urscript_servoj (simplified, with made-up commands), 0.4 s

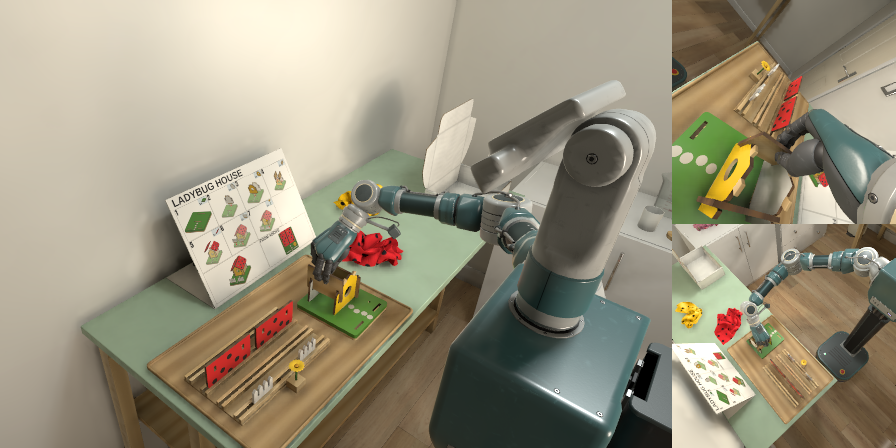R joints 61 58 -70 70 118 -66 -96, 577 -295 122, 21 5 -98, 1 100 5, 0, tips 15 40 124, 25 53 126, 8 55 125, -10 43 56, -22 42 51. Torso joints 791. Base. Camera -3 489 903, 49 -68 -54, -78 -62 7
servoj([1.0578, 1.0080, -1.2131, 1.2156, 2.0621, -1.1519, -1.6720])
rq_move(255)
set_thumb([0.015, 0.040, 0.124])
set_index([0.025, 0.053, 0.126])
set_middle([0.008, 0.055, 0.125])
set_ring([-0.010, 0.043, 0.056])
set_little([-0.022, 0.042, 0.051])
set_torso([0.791])
set_base([0.000, 0.000, 0.0000])

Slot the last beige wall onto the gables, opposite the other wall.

servoj([1.0192, 1.0019, -1.2091, 1.2026, 2.0611, -1.1142, -1.6935])
set_thumb([0.023, 0.077, 0.102])
set_index([0.018, 0.032, 0.115])
set_middle([0.004, 0.037, 0.115])
set_little([-0.021, 0.041, 0.052])
set_base([0.000, 0.000, 0.0003])
